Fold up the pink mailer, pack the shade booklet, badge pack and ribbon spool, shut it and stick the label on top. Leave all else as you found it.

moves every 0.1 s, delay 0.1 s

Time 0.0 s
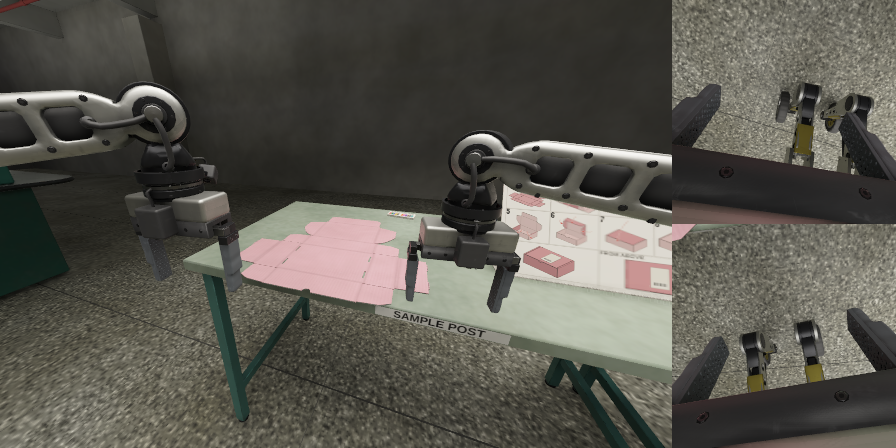C521 R545564322500600500597500477110e597520273 L451553321500600500597500477110e392511281 E512521

hold
R500499500 L500499500
R500495500e500495500 L500495500e500495500
R500489500e500489500 L500489500e500489500
R500484500e500483500 L500484500e500483500
R500480500e500480500 L500480500e500480500
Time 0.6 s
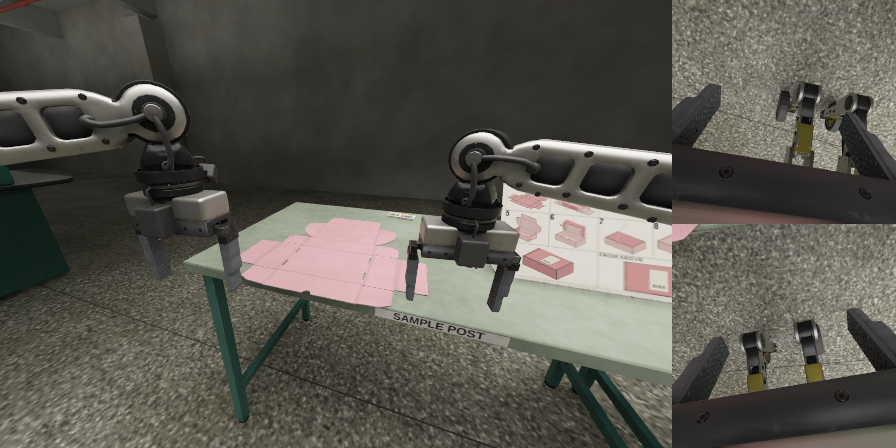C521 R546564322500600500597500477110e597520273 L451553321500600500597500477110e392511281 E512521

R500476500e500478500 L500476500e501478500
R500475500e499478500 L500475500e501478500
R500477500e499479500 L500476500e501479500
R500480500e500481500 L500480500e500481500
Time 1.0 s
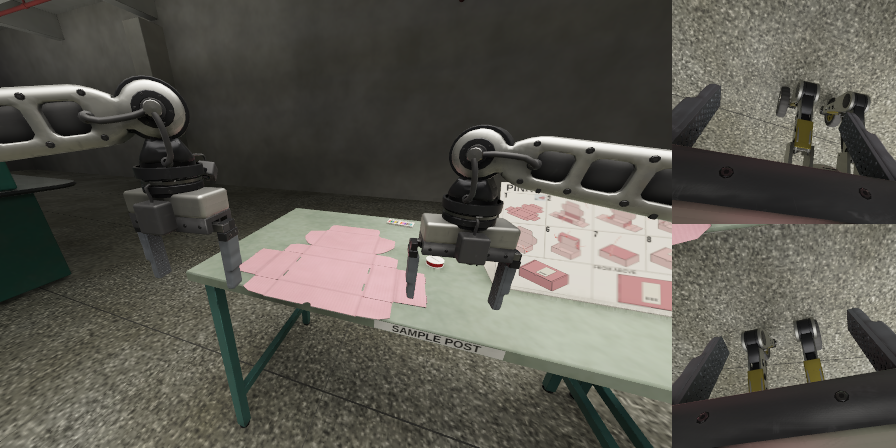C521 R546563322500600500597500477110e597518273 L451552321500600500597500477110e393509281 E512521

R500481500e500481500 L500482500e500481500
R500482500e500481500 L500482500e500481500
R500482500e500481500 L500482500e500481500
R500481500e500481500 L500481500e500481500
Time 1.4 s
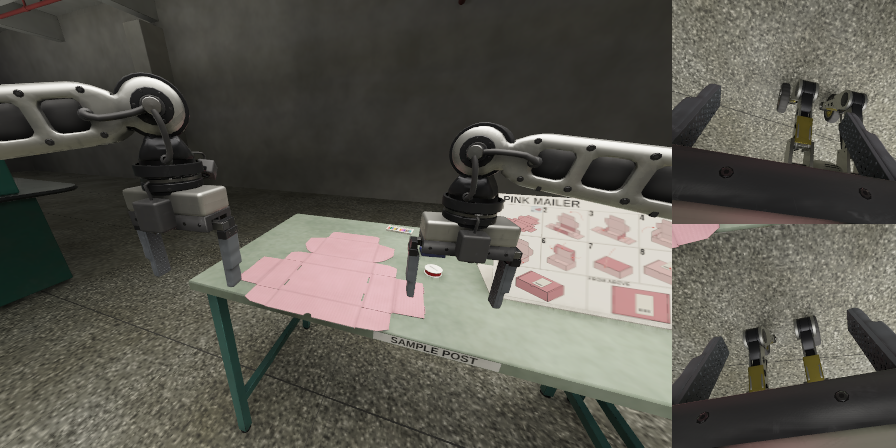C521 R546562322500600500597500477110e597519272 L451551321500600500597500478110e393510281 E512521

R500481500e500481500 L500481500e500481500
R500482500e500481500 L500482500e500481500
R500481500e500481500 L500481500e500481500
R500481500e500481500 L500481500e500481500
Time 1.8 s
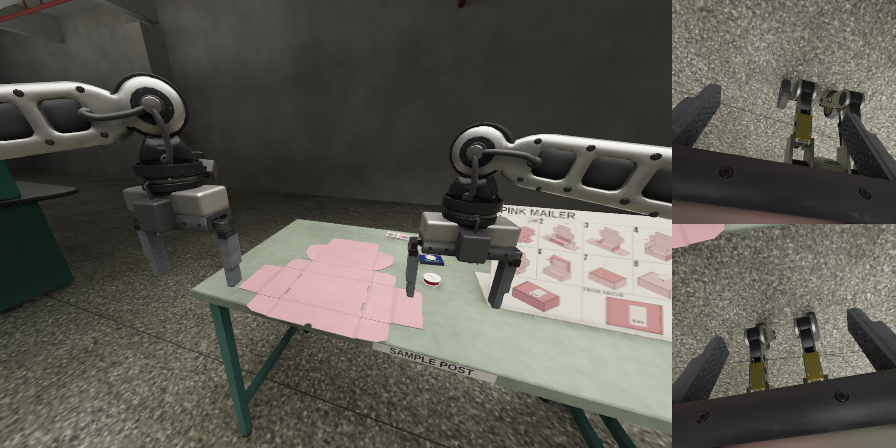C521 R545562322500600500597500477110e597518272 L451551321500600500597500478110e393509281 E512521

R500481500e500481500 L500481500e500481500
R500482500e500482500 L500482500e499482500
R500482500e500482500 L500482500e499482500
R500481500e500481500 L500481500e500481500
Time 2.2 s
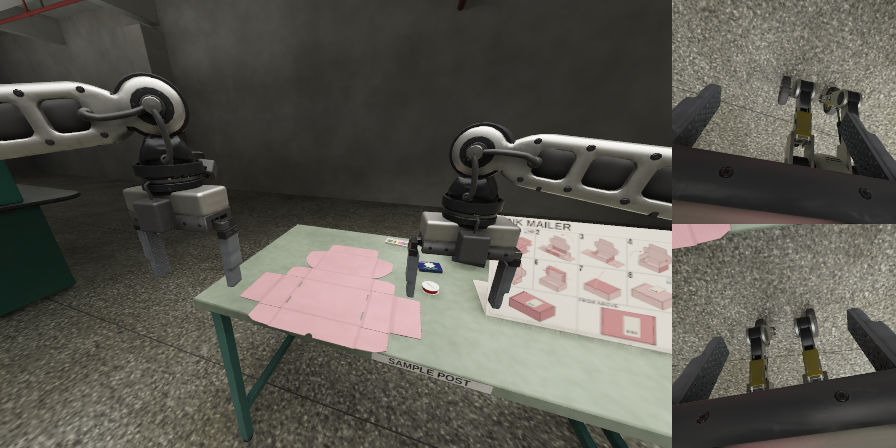C521 R545562322500600500597500477110e597518273 L451551321500600500597500477110e393509281 E512521

R500481500e500481500 L500481500e500481500
R500481500e500481500 L500481500e500481500
R500482500e500481500 L500482500e500481500
R500483500e501482500 L500483500e499482500
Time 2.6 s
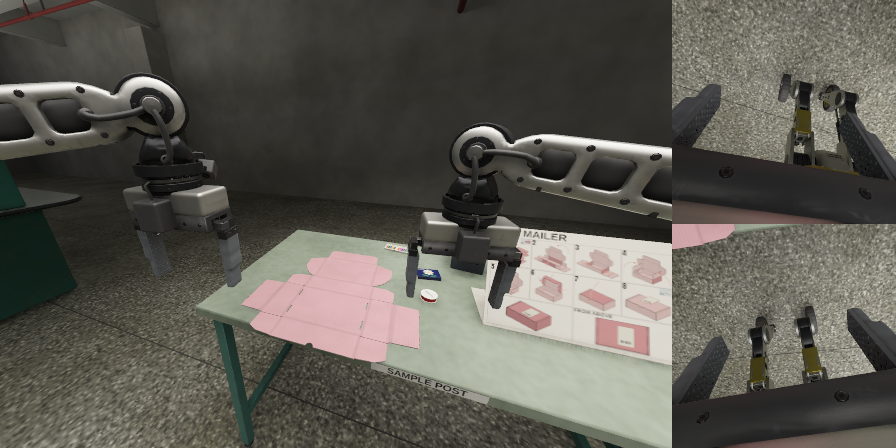C521 R545562322500600500597500477110e597519273 L451551321500600500597500477110e393510281 E512521

R500487500e501483500 L500487500e499483500
R500492500e501489500 L500492500e499488500
hold
hold
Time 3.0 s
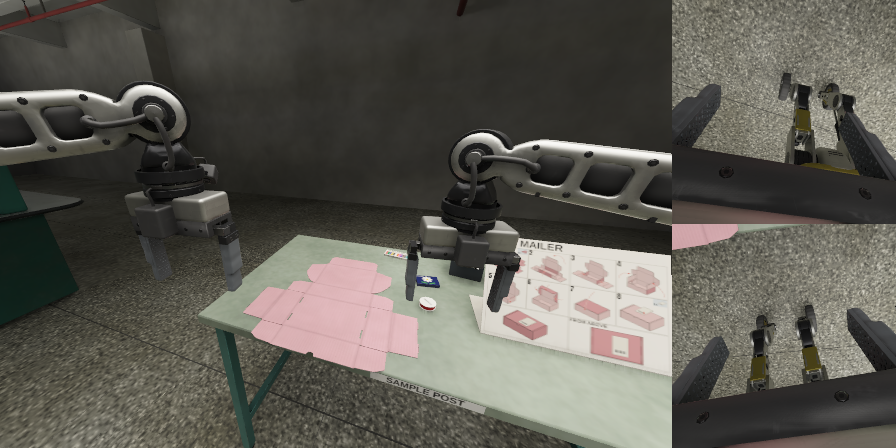C521 R545564322500600500597500477110e597520273 L451553321500600500597500477110e392511281 E512521

hold
hold
hold
E498503
E489521
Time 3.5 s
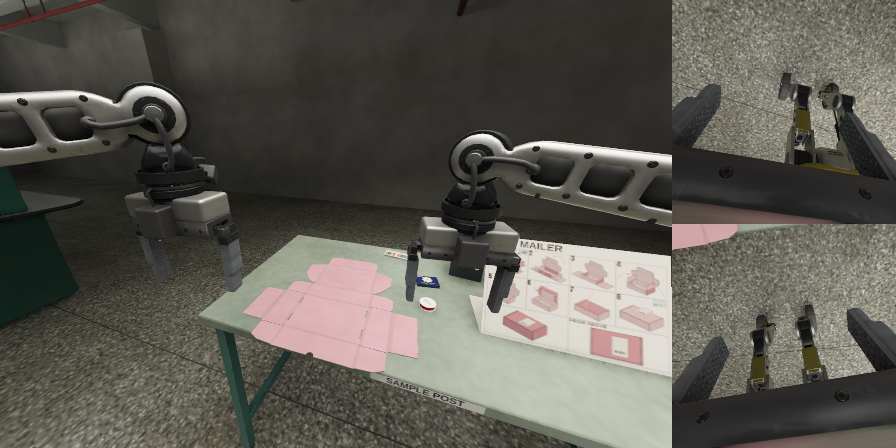C521 R546564322500600500597500477110e597520273 L451553321500600500597500478110e392511281 E512521

E473549
E460573
E456580
E465564
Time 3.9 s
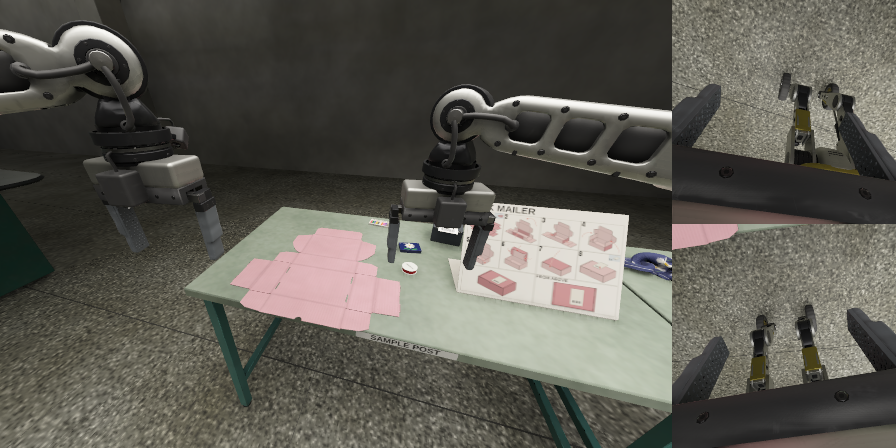C531 R537560326500600500599500486110e592516281 L443549317500600500599500486110e388507272 E507530

hold
hold
hold
hold
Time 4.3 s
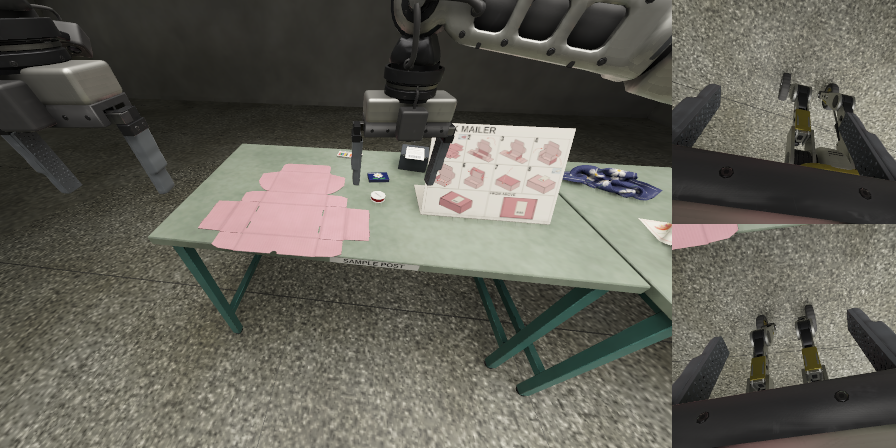C543 R524555331500600500600500498110e585511293 L432544310500600500600500498110e383502259 E500543

hold
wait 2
B501500502
B503500509
B505500520
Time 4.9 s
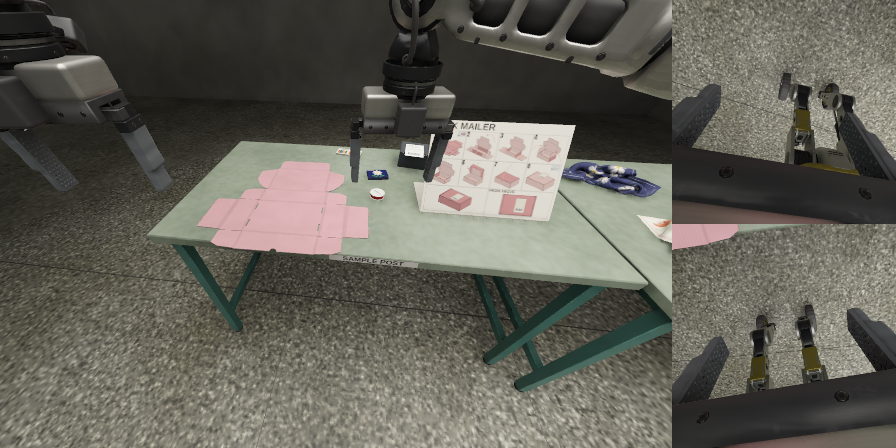C543 R524555331500600500600500499110e585511293 L432544310500600500600500499110e383502259 E500543

L499500500 B508500531
R499500500 B511500540
L499500500 B513501548
R499500501 B515501556
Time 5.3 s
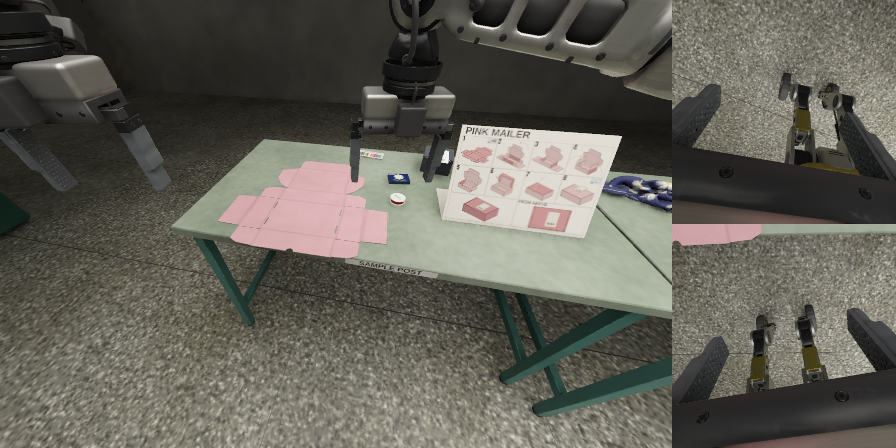C543 R524555331500600500600500499110e586511291 L432544310500600500600500499110e384502260 E500543

B517501563
R499500500 B518501569
B520501574
L499500499 B521502577
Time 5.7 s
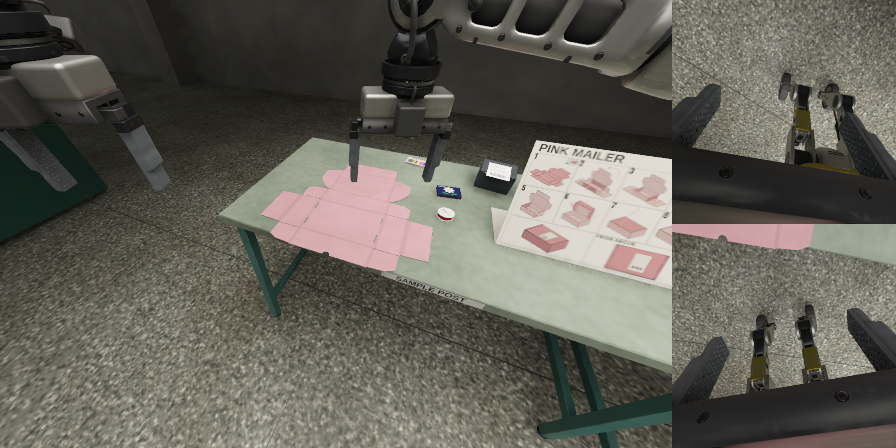C543 R524555331500600500600500499110e586511290 L432544310500600500600500499110e384502261 E500543

B521502578
B521502578
B520501577
B520501575
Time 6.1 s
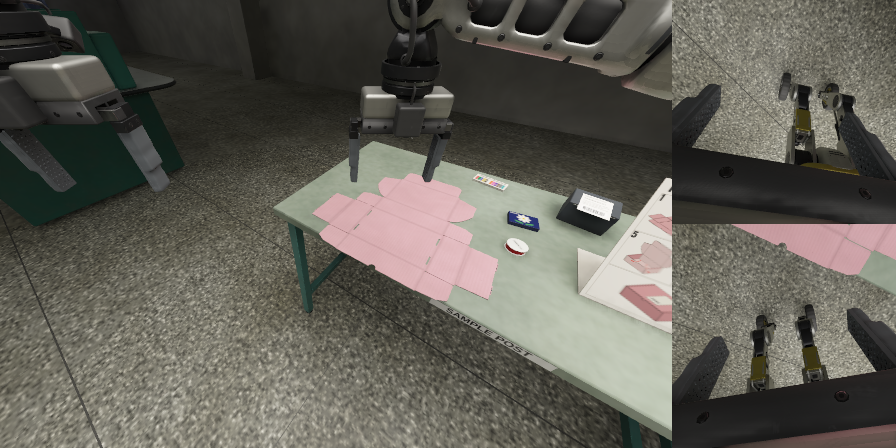C543 R524555331500600500600500499110e587511290 L431544310500600500600500499110e384502261 E500543

B519501571
B518501566
B516501560
L501500500 B514501552
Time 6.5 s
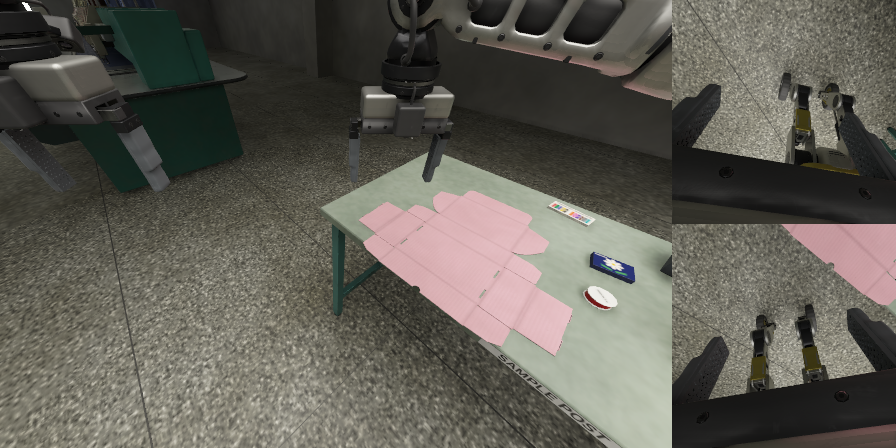C543 R524555331500600500600500499110e584511294 L431544310500600500600500499110e383502258 E500543

B511501543
B509500534
B506500525
R501500500 B504500515
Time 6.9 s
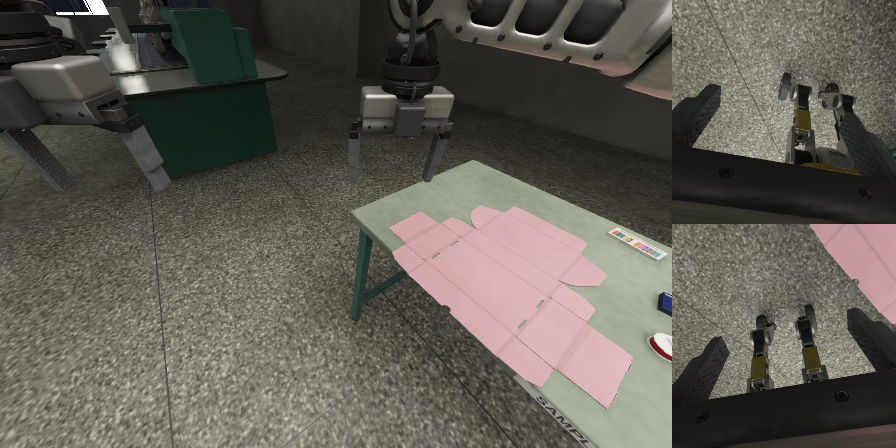C543 R524555331500600500600500499110e585511294 L432544310500600500600500499110e383502258 E500543

R502500499 L501500501 B503500504
B508500492
B518500479
B529499467
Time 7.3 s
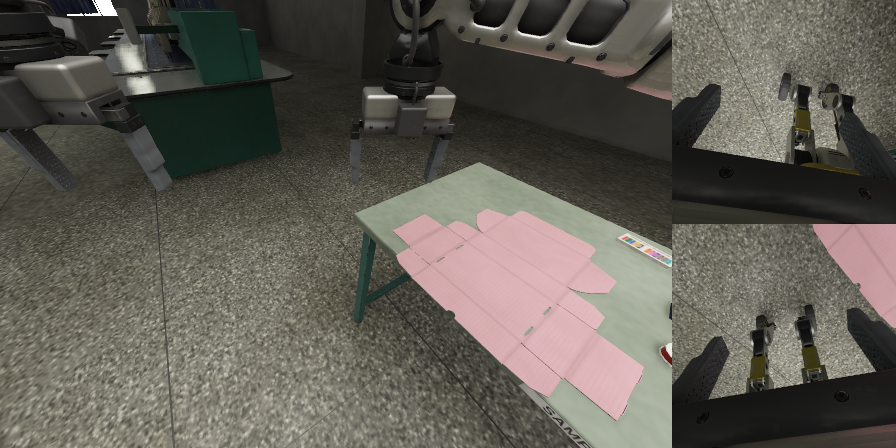C543 R524555331500600500600500499110e584511294 L432544311500600500600500499110e383502258 E500543

L501501503 B540498456
B549498446
R502500501 B556497438
B561496433
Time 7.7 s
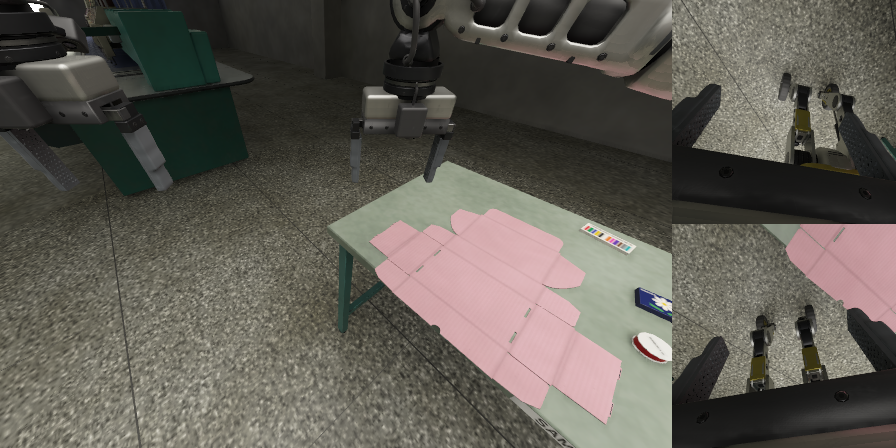C543 R524555331500600500600500499110e583511293 L432544311500600500600500499110e382502253 E500543

L501500501 B564496429
B564496428
B563496429
B561496432
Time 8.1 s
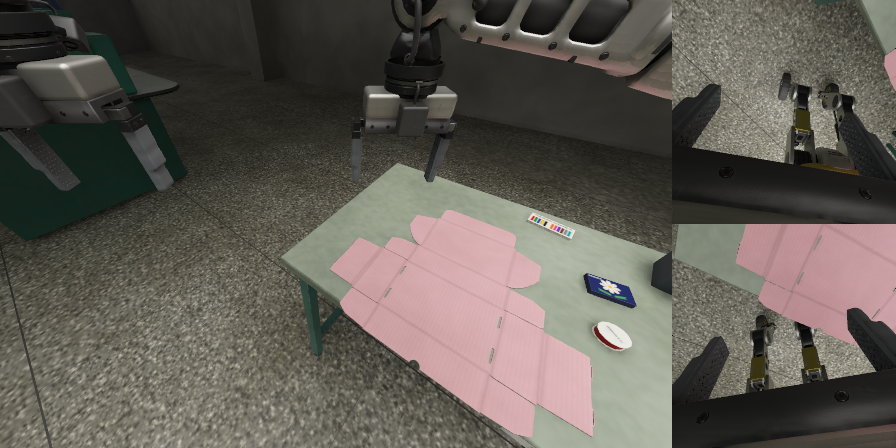C543 R525555331500600500600500499110e583511292 L432544311500600500600500499110e382501252 E500543

B556496438
B549497446
B540498455
B531499465
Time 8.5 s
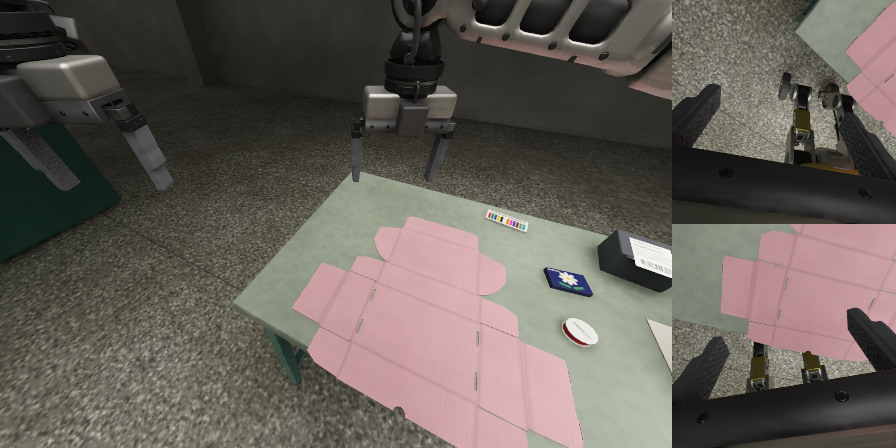C543 R524555331500600500600500499110e584511292 L432544310500600499600500499110e383501254 E500543

R499500499 L499499498 B520500477
B508500489
R498499498 L498499497 B497500491
L499499497 B488500481
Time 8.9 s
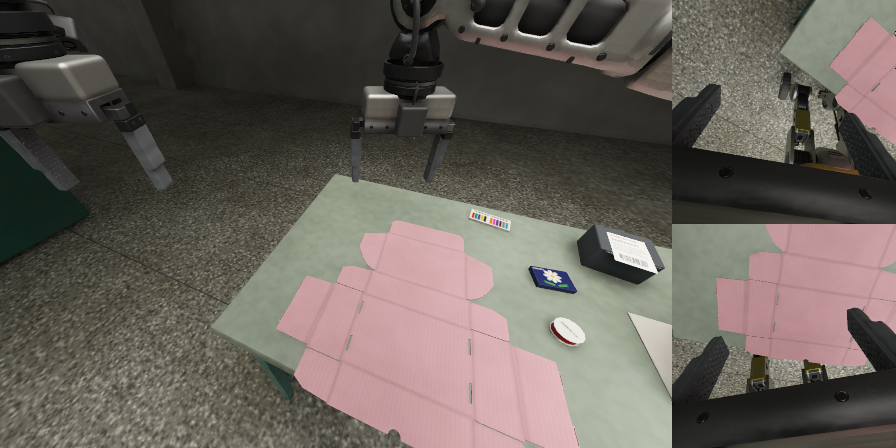C543 R524555331500600500600500499110e585511293 L432544310500600499600500499110e383501258 E500543

R501499499 B479501464
L502500500 B471501449
B466502439
R501499498 L501499499 B464502433
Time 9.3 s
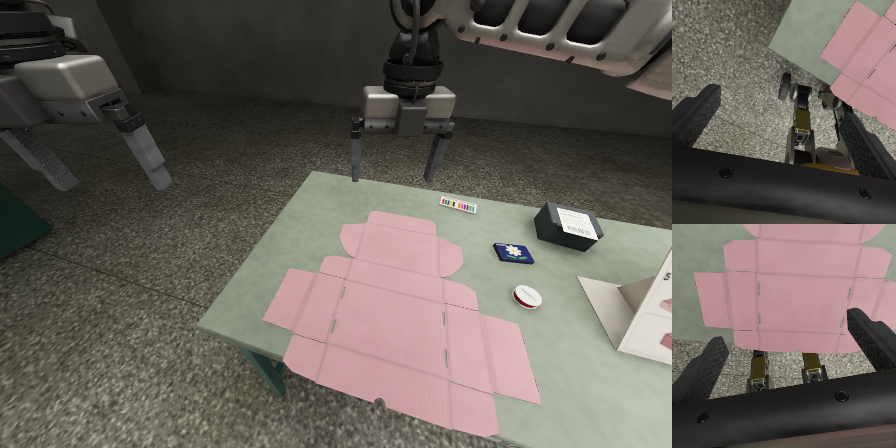C543 R524555331500600500600500499110e583511297 L432544310500600500600500499110e382502258 E500543

B463503433
B465502437
B470502446
B478501459
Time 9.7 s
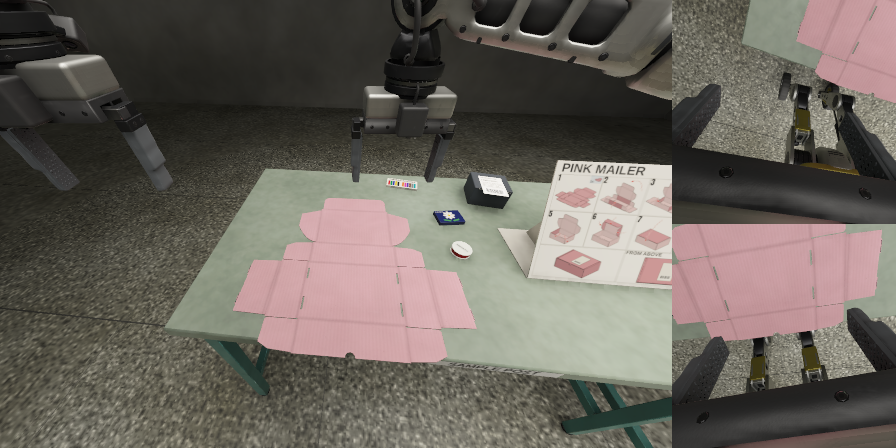C543 R524555331500600500600500499110e583511297 L432544311500600500600500499110e382502259 E500543

B486501475
R498501502 B495500490
L498501500
hold
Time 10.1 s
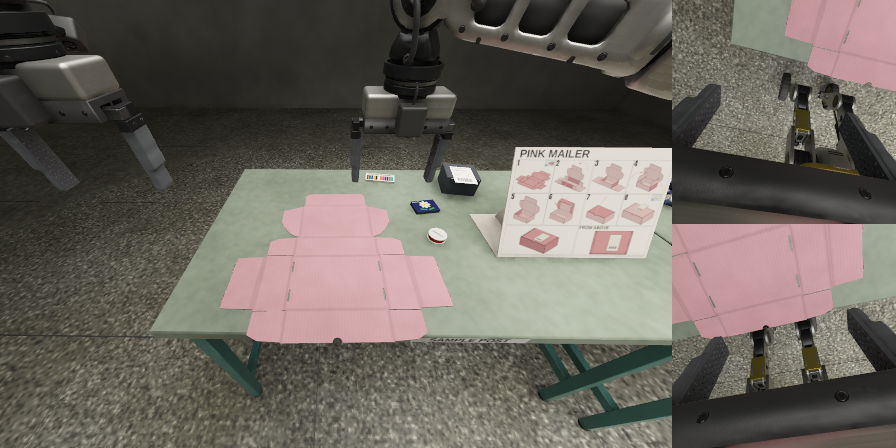C543 R524555331500600500600500499110e585511294 L432544311500600500600500499110e383502259 E500543

hold
hold
hold
hold
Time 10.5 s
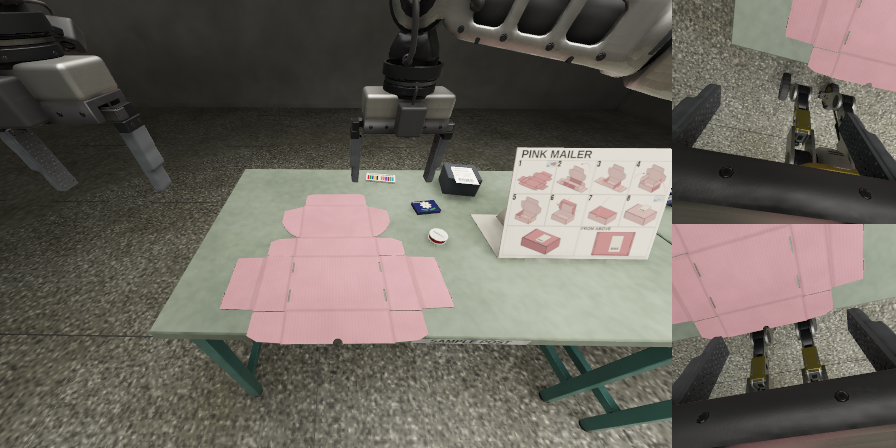C543 R524555331500600500600500499110e585511294 L432544310500600500600500499110e383502259 E500543

R506516508500500500470
R513532516500500501500
R519545523
R521552527500500502500
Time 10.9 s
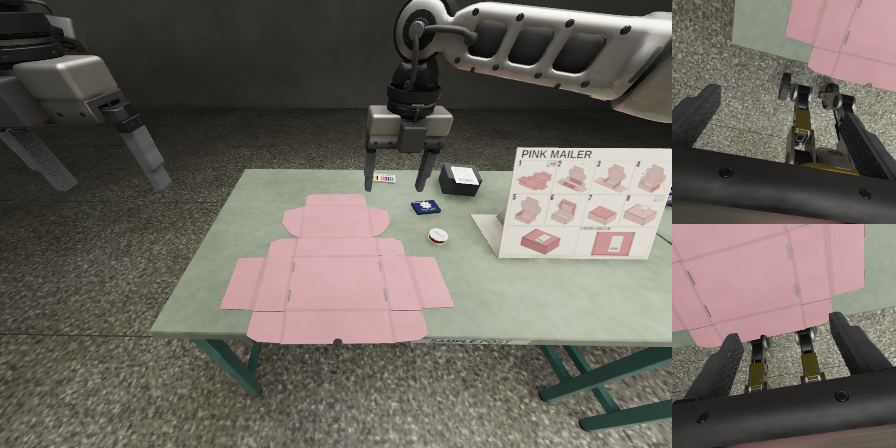C543 R528564336499600500600501499080e586515294 L432544310500600500600500499110e383502259 E500543

R522555528500499502500
R522555528
R522556528501500501500
R521554528501500502500
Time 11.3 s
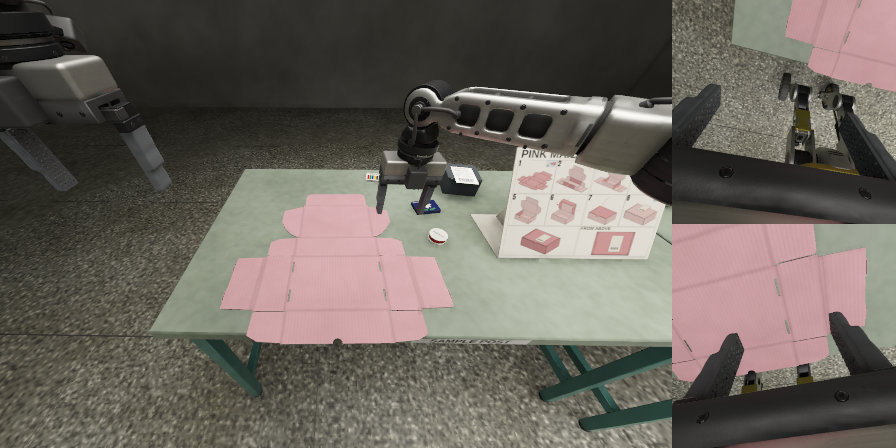C543 R538589348497600499600503499080e589528295 L432544310500600500600500499110e383502259 E500543

R516545524
R510536520
R506532518
R505529516501500501500
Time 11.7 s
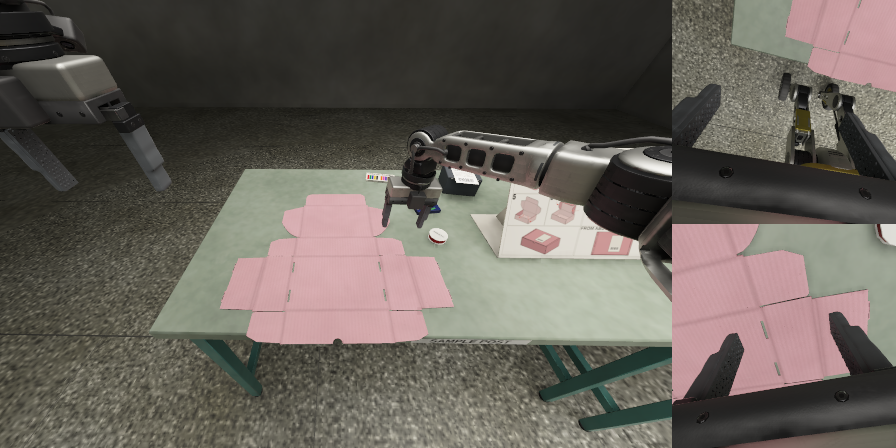C543 R544606357495600500600505500080e585539297 L432544310500600500600500499110e383502259 E500543

R504517510
R501505504
hold
hold
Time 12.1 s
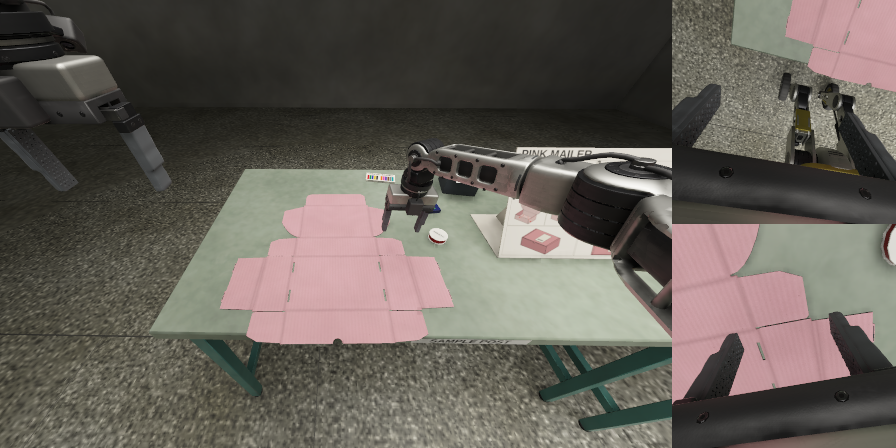C543 R546614361494600500600506500080e581543299 L432544310500600500600500499110e383502259 E500543

hold
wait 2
R500499501
hold
hold
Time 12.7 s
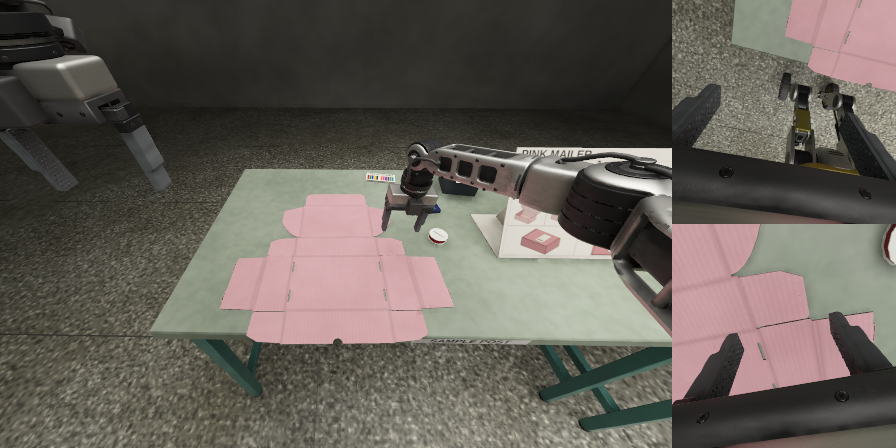C543 R546614361495600501600505500080e581543299 L432544310500600500600500499110e383502259 E500543

hold
L500500501
L500501504
L501502510501500500500
L503504517
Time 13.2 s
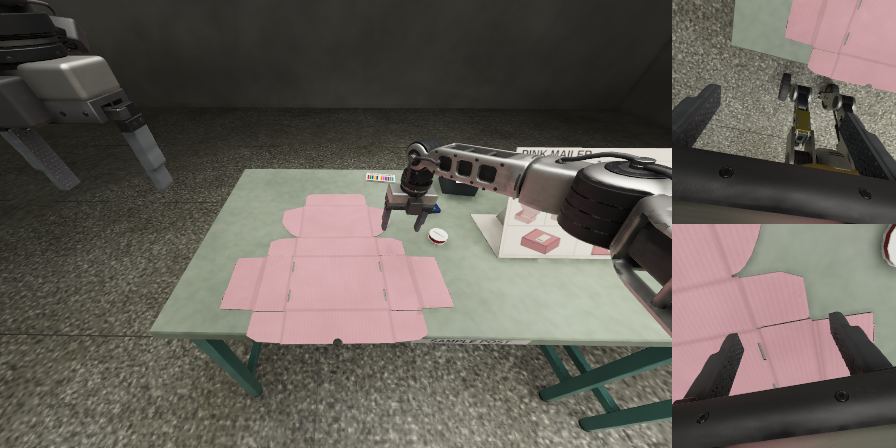C543 R546614362495600501600505500080e581543299 L432544312500600500600500499110e383502259 E500543

L505506524501499501500e508502518
L506509531502499501500e510505523
L507513536503500501500e513506526
L510517539503500501500e516508529
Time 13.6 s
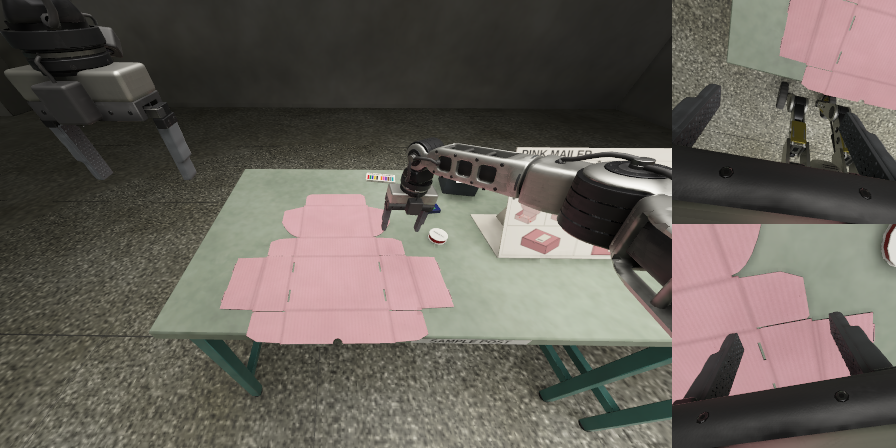C543 R545614362495600501600505500080e581543299 L434548323499600502600501500110e387502267 E500543

L513522542e518513532
L516528544502501500500e520518533
L518534543502501499500e521523533
L519540540502501499500e522527531
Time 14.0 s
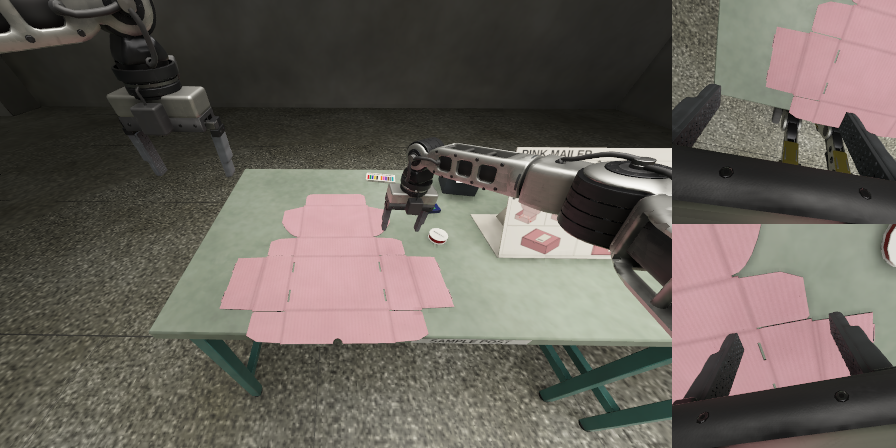C543 R546614362495600501600505500080e581543299 L441558342499600505600501499110e396508281 E500543

L521545536501501499500e523531528
L522548531500500498500e524536526
L521550526500500498500e523536521
L520551519499500498500e522536516
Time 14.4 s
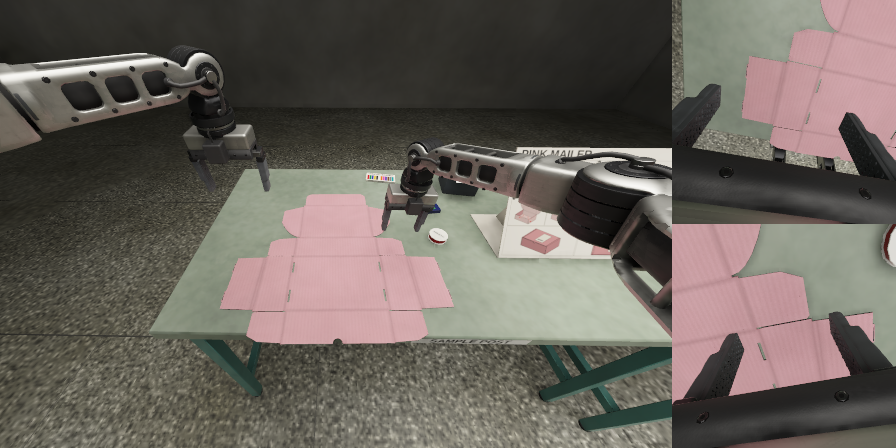C543 R545614362495600501600505500080e581543299 L450578356501600504600499498110e406521294 E500543

Re499497501 L518550513499500498500e519535513
L516546509499499498500e517533508
L514540505498499498500e516528505
L511534501e513524504
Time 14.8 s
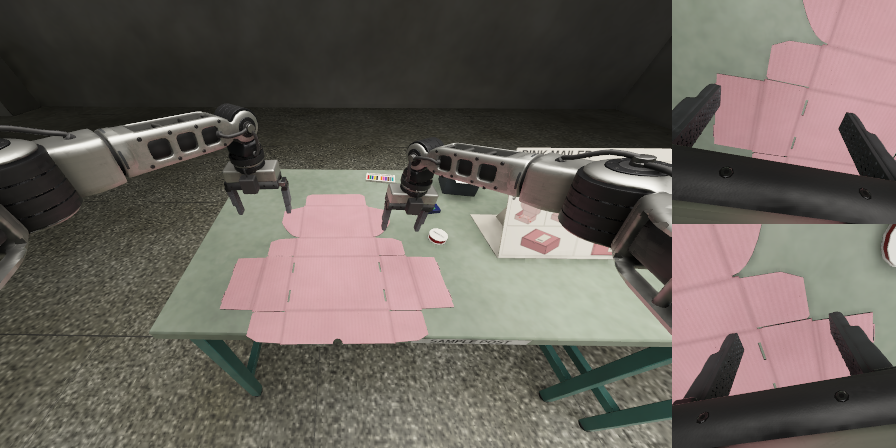C543 R546614362495600501600506500080e580543299 L458600362504600502600496499110e416537300 E500543

L508524500499499499500
L504515500
L502506500
hold
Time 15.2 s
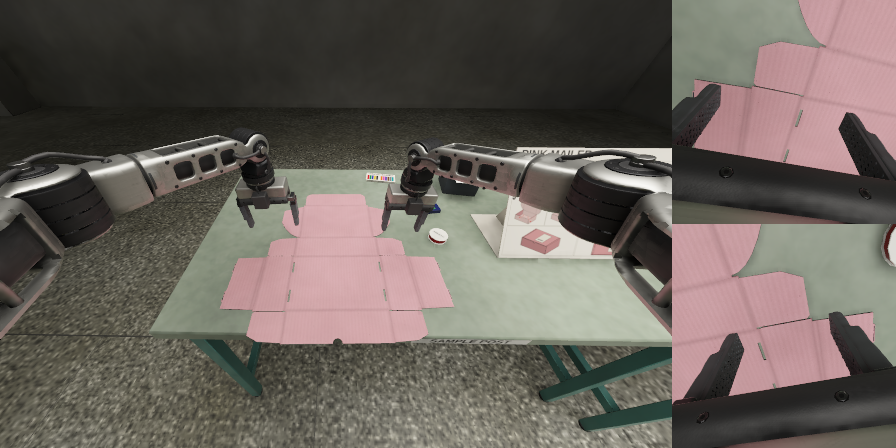C543 R545614362495600500600505500080e580543299 L460609362505600500600495500110e420544301 E500543

hold
hold
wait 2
R499518500 L498523500499500500470
R497536500 L496544501
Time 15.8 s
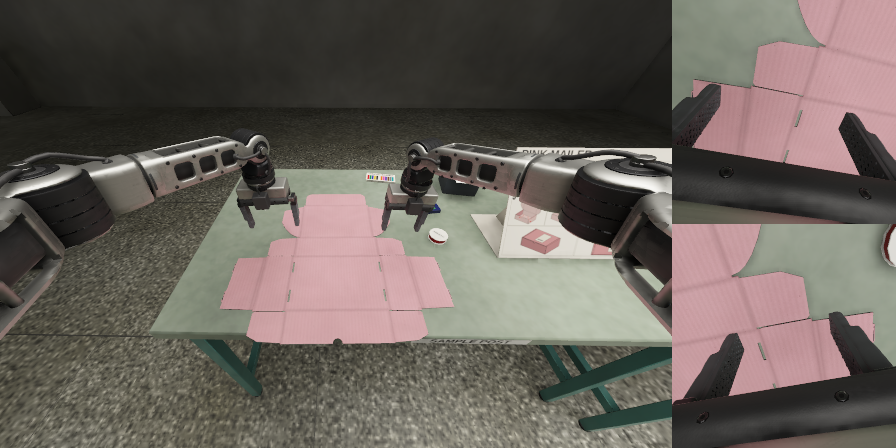C543 R546614362495600500600505500080e580543299 L461609362505600500600495500110e420544301 E500543

R497540500 L496549501500501500500
R497532500 L498541501
R498526500500500500500 L500533500
R499521500 L501525500
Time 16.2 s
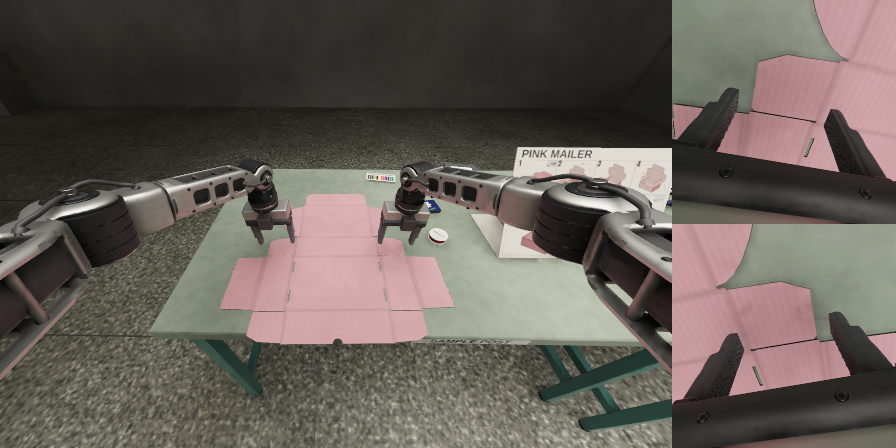C543 R544629362494600500600506500080e575551299 L459628362505600500600495499080e425554300 E500543

R499511500 L500513500
L500504500
hold
hold
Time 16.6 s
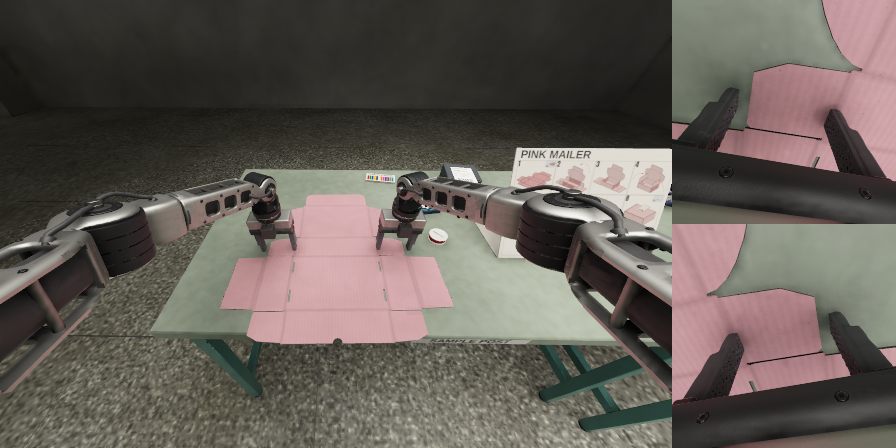C543 R544634362495600500600505499080e572554299 L460634362505600500600495499080e428557300 E500543

R493503500 L507502500
R488502500 L512501500
R487501500 L513501500
R491500500 L508500500
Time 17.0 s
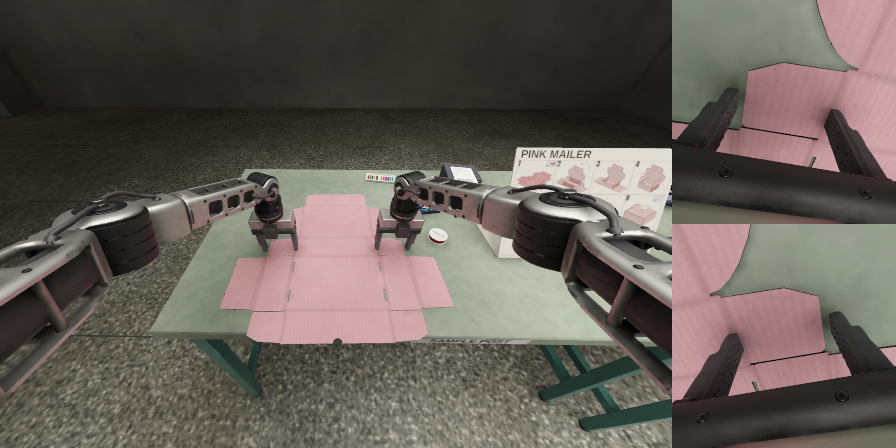C543 R543634362496600500600504499081e570554300 L461634362504600500600496499081e430557301 E500543

R494496500 L505495500
R494490500 L505490500
R493484500 L507484500
R492482499 L508482500
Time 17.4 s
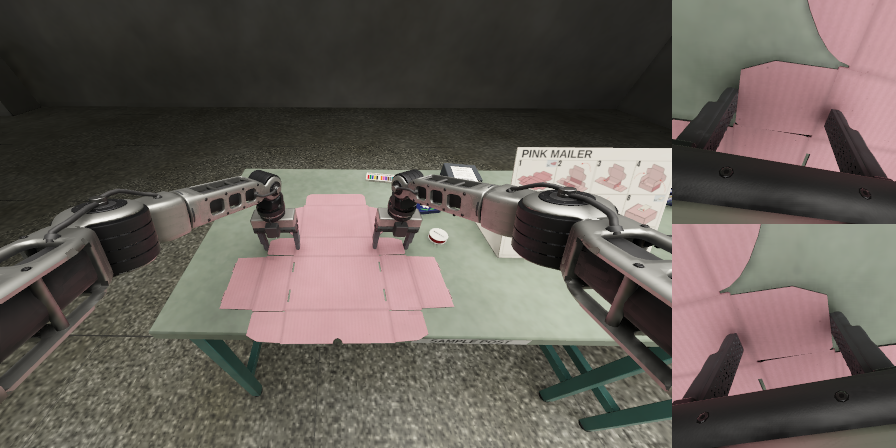C543 R542632362496600500600504499081e571553299 L462632362504600500600496500081e429556300 E500543

R490483499500500501500 L511482500500500499500
R487483500500500500500 L513483500500500500500
R484484500500499501500 L517484499500500499500
R480486499500499504479 L520486499500501495479
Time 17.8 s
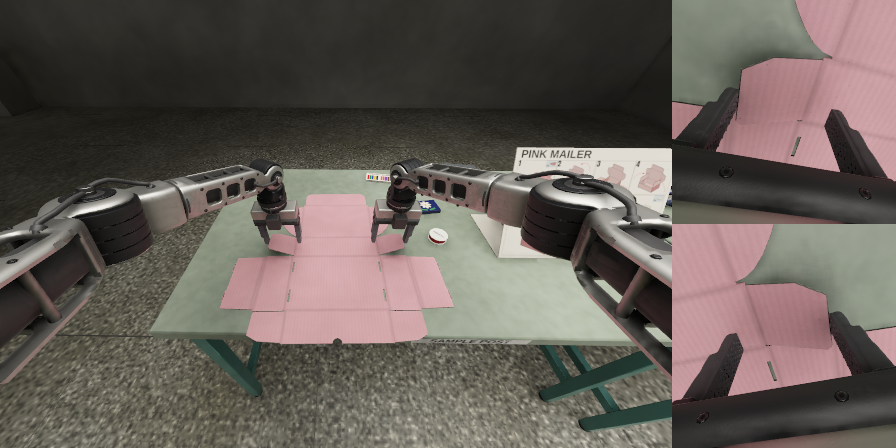C543 R540626362497600500600503499081e572549300 L464626362503600500600497500081e429552301 E500543

R479489499500499512500 L522488499500501487500
R476492499499499520465 L527492499500501480474
R472503499499499521500 L527503499499501479500
R471513499499499518500 L528513499498501482500
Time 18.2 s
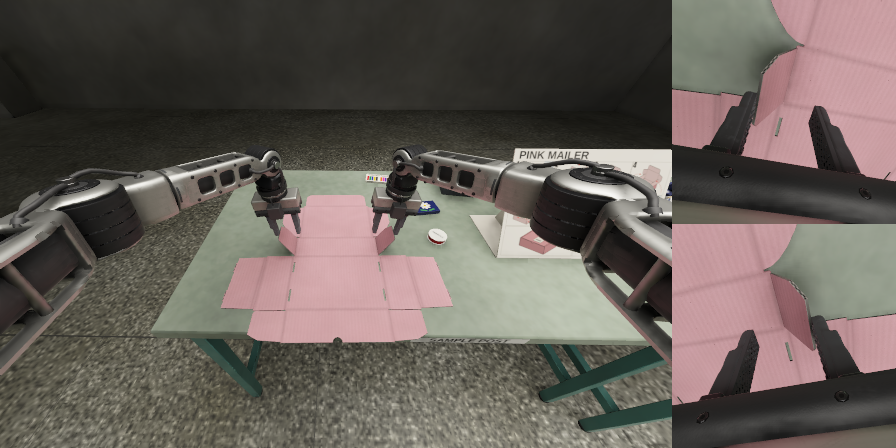C543 R534616364485599501599515499046e575547302 L470616364514599502599486500045e426550303 E500543

R471521499498499511500 L528521499498501489500
R472529499 L529528500
R477536499 L523535500
R485538500 L514539500
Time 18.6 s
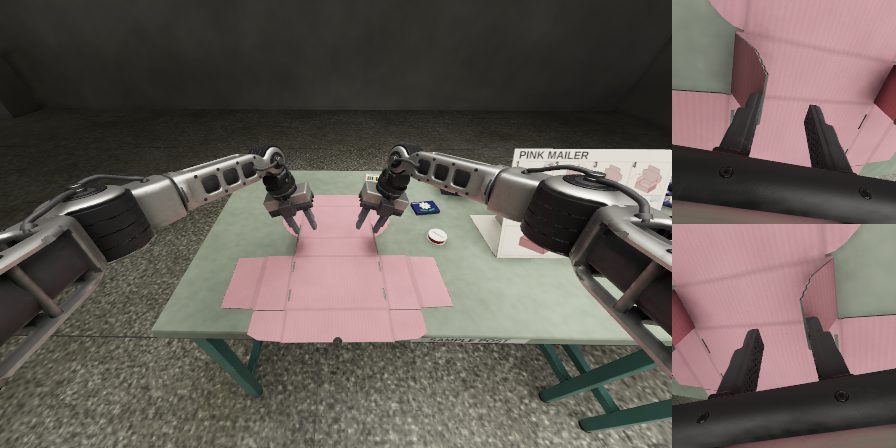C543 R523614364469595501595531500041e571549302 L481614364530595501595470499041e430552303 E500543

R482518500 L518519500501500498500
R488517498 L512517498
R493515500 L507515500
R499507501 L502506501
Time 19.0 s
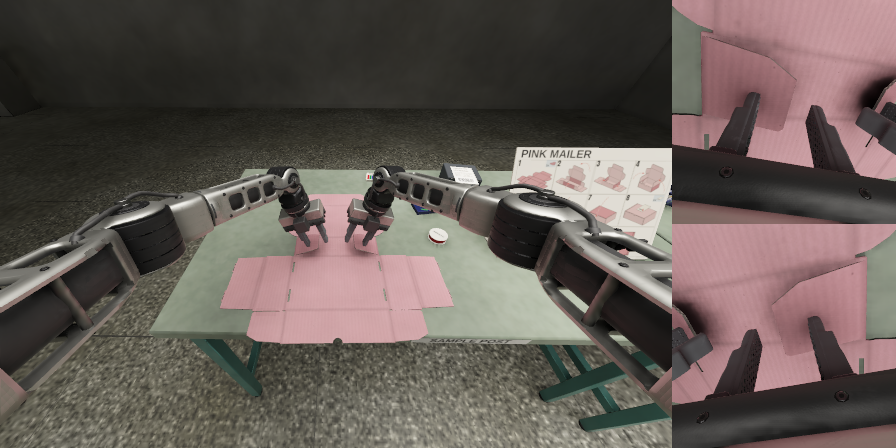C543 R515628362470595500595530500044e563555301 L489628362531595500595469500044e438558301 E500543

R506488500 L495488500
R513474500 L488474500
R521471501500500497500 L479471500500500504500
R527478500500500493500 L472477500500500508500
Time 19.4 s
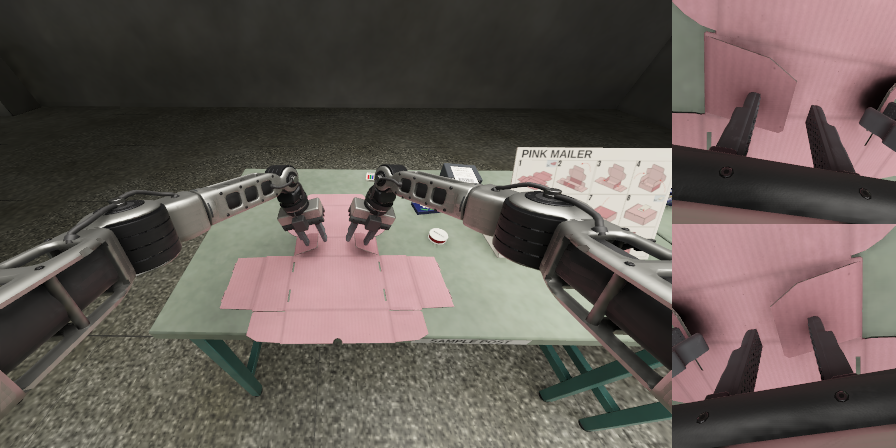C543 R516626362470595500595530500044e567553300 L488626362531595500595469499044e434556301 E500543

R532488500500500489500 L467488500500500511500
R533495501500500488500 L466496499500500512500
R521499501500500492500 L479499500500500508500
R508500500 L493500500
